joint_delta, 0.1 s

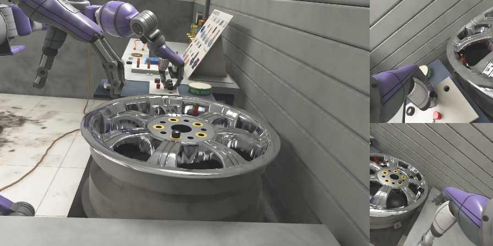R joints 146 84 -71 128 91 -93 43, 418 -311 1043, 0 0 -100, 100 0 0, 96, tips 15 -12 123, 21 106 124, 4 106 125, -13 107 122. L joints 134 62 -97 100 69 -62 44, 609 281 888, 0 0 -100, -100 1 0, 7, tips 15 -30 124, 16 -62 125, 7 -44 72, -10 -40 64. Torso joints 290. Base. Camera 525 -830 1197, 12 92 -37, 99 -9 10

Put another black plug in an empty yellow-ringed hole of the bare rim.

L500500500500500500500493t500492498i500507498m500501499r500500500 B500500500
